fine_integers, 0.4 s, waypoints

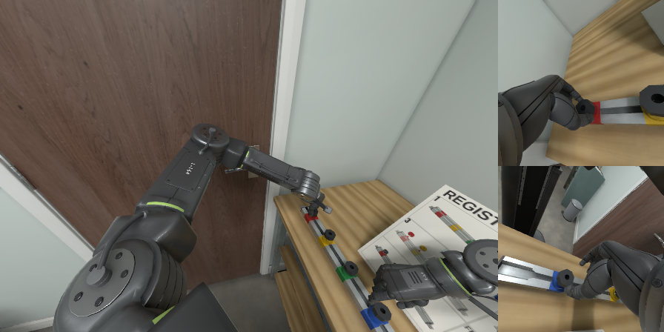R 423 -58 90, 0 0 -100, -61 80 0, 30, tips 12 10 105, 12 69 105, 5 37 62, -8 34 55, -18 33 49. L 580 191 53, -1 0 -100, -100 3 1, 14, tips 15 -21 104, 12 -58 105, 6 -37 56, -8 -34 50, -17 -33 46. Base. Camera 117 64 548, 57 59 -57, 71 -70 0
42321,-5802,9037,10051,-29762,-34,2984,1209,1023,10481,1241,6867,10510,534,3668,6231,-831,3367,5518,-1835,3324,4941,57991,19077,5340,21803,-22526,-13,1409,1507,-2087,10423,1248,-5819,10524,565,-3694,5562,-784,-3397,5048,-1720,-3314,4581,0,0,0

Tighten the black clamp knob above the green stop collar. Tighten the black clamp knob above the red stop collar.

42200,-5922,8997,10706,-29520,39,2979,1223,1026,10485,1322,6913,10564,536,3706,6181,-834,3367,5520,-1793,3325,4918,57969,19047,5241,18446,-25329,79,45,1559,-5240,9108,1844,-2469,8973,568,-3795,5282,-844,-3489,4738,-1780,-3420,4294,5,-2,-4
